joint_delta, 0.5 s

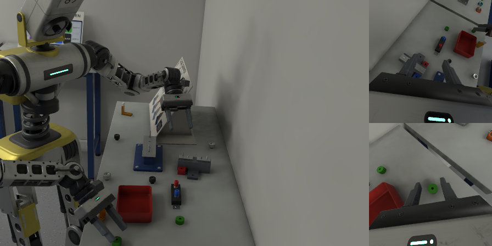R joints 61 48 -96 110 7 -57 -94, 512 -162 40, 76 10 -64, 13 -99 0, 48. L joints -10 52 20 127 -105 71 -16, 411 293 179, 59 -45 -67, -61 -79 0, 62. Torso joints 473. Base. Camera 1128 -868 821, -47 78 -42, 83 55 8

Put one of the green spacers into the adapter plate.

R477489496471470517516500 B500500500
